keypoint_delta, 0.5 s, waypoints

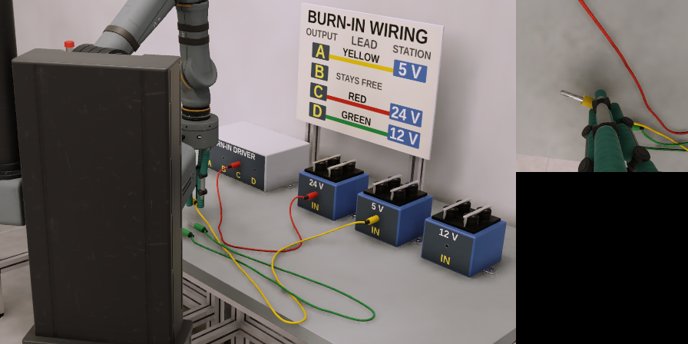R -124 672 1625, 0 100 0, 98 0 20, 16. Base. Camera 714, 1 35 94, 100 -3 0

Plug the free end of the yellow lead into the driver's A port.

R473477605514500515480501486 B500500500
